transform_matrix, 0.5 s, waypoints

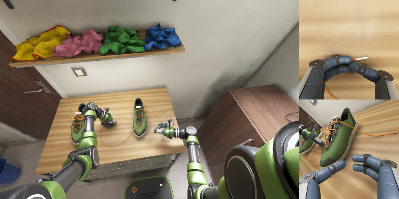R 474 -119 952, 64 58 -50, 41 -81 -42, 13, tips 0 -16 130, 12 15 131, -12 14 131. L 574 233 879, 1 0 -100, -17 -98 0, 0, tips 0 7 128, 12 -4 130, -12 -5 130. Base. Camera 106 -11 1785, 59 -9 -80, -15 -99 0
right matrix: 0.650 0.412 0.639 0.474 -0.060 -0.810 0.583 -0.119 0.758 -0.417 -0.502 0.952; gripper: 0.013; thumb: 0.000 -0.016 0.130; index: 0.012 0.015 0.131; middle: -0.012 0.014 0.131
left matrix: 0.985 -0.174 0.006 0.574 -0.174 -0.985 0.002 0.233 0.006 -0.003 -1.000 0.879; gripper: 0.000; thumb: 0.000 0.007 0.128; index: 0.012 -0.004 0.130; middle: -0.012 -0.005 0.130
base: 0.000 0.000 0.000

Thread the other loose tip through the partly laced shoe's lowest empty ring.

right matrix: 0.650 0.412 0.639 0.474 -0.059 -0.810 0.583 -0.118 0.758 -0.417 -0.502 0.952; gripper: 0.014
left matrix: 0.985 -0.175 0.005 0.574 -0.175 -0.985 0.003 0.234 0.004 -0.003 -1.000 0.877; thumb: 0.000 -0.003 0.122; index: 0.012 0.005 0.125; middle: -0.012 0.003 0.125
